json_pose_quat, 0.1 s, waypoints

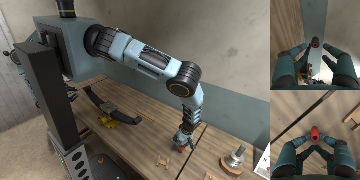R 327 -488 55, 9 12 -99, -82 57 0, 17, tips 19 -16 130, 19 17 131, -19 4 131, -19 -6 131. L 117 288 170, 99 -14 -2, 2 0 100, 40, tips 19 28 131, 19 -29 131, -19 -28 131, -19 28 131. Base. Camera -245 -627 740, 64 56 -52, 66 -75 2
{"right": {"position": [0.327, -0.488, 0.055], "rotation": [0.068, -0.463, 0.883, 0.034], "gripper": 0.017, "thumb": [0.019, -0.016, 0.130], "index": [0.019, 0.017, 0.131], "middle": [-0.019, 0.004, 0.131], "ring": [-0.019, -0.006, 0.131]}, "left": {"position": [0.117, 0.288, 0.170], "rotation": [0.530, 0.538, 0.467, 0.460], "gripper": 0.040, "thumb": [0.019, 0.028, 0.131], "index": [0.019, -0.029, 0.131], "middle": [-0.019, -0.028, 0.131], "ring": [-0.019, 0.028, 0.131]}, "base": [0.000, 0.000, 0.000]}

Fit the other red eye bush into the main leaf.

{"right": {"position": [0.315, -0.475, 0.067], "rotation": [0.122, -0.480, 0.867, 0.055], "gripper": 0.002, "thumb": [0.019, -0.002, 0.124], "index": [0.019, -0.008, 0.119], "middle": [-0.019, -0.020, 0.115], "ring": [-0.019, 0.019, 0.116]}, "left": {"rotation": [0.532, 0.539, 0.465, 0.459]}}
